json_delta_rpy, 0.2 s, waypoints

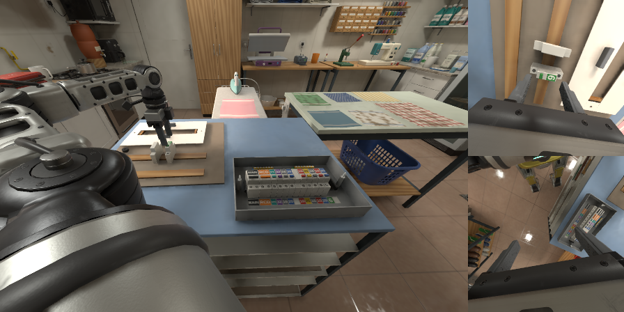R 279 -42 443, 0 0 -100, 0 100 0, 110. L 244 609 108, 0 0 -100, 63 78 0, 57. Base. Head 48 39. Camera 97 64 425, 52 58 -63, 74 -67 0

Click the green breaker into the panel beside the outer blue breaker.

{"right": {"position": {"x": -0.3, "y": 0.0, "z": 0.1}}, "left": {"position": {"x": 1.4, "y": 0.1, "z": -23.0}}, "base": {"forward": -0.1, "left": 0.0, "turn_left": 0.0}, "head": {"pan": 0.0, "tilt": -0.1}}
